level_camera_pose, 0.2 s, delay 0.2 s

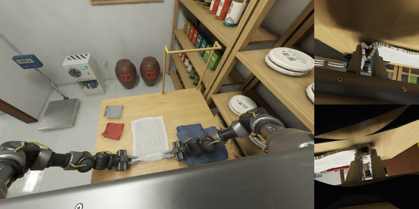R 60 803 169, -78 61 -12, 15 0 -99, 16. L -136 802 139, 78 62 12, -15 0 99, 17. Base. Head -9 54. Camera 1623, 0 81 58, 100 0 0
R515701292422561488515500401016 L466701285578562512485500599017 B500500500 E500500

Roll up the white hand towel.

R515701292422561488515500401013 L466701284578562511486500599014 E499500
